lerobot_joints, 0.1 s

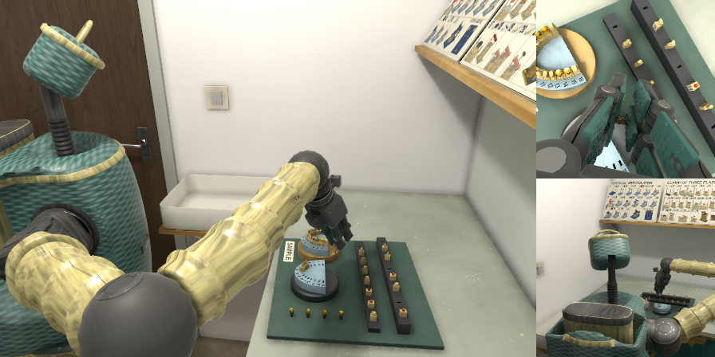R joints 116 48 76 119 -87 -63 33, 706 -82 132, 37 30 -88, 63 -78 0, 12. Torso joints 493. Base. Camera 554 -885 646, -2 91 -40, 100 0 -4
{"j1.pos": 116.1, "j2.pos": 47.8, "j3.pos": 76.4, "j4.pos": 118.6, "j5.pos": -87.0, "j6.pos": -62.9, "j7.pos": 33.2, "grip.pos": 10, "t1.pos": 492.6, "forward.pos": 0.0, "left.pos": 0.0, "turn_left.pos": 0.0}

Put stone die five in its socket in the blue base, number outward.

{"j1.pos": 119.1, "j2.pos": 48.2, "j3.pos": 74.8, "j4.pos": 125.1, "j5.pos": -92.0, "j6.pos": -65.7, "j7.pos": 50.5, "grip.pos": 0, "t1.pos": 491.1, "forward.pos": -0.1, "left.pos": 0.0, "turn_left.pos": 0.0}
